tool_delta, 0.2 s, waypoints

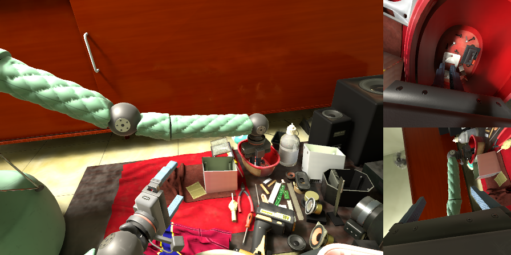R -88 444 454, 46 0 89, 0 100 -1, 110. L 203 720 811, 0 100 0, 97 0 24, 13. Camera 749, -5 52 85, 99 10 0

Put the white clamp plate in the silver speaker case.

R500500500500500500500 L500492500500500500500
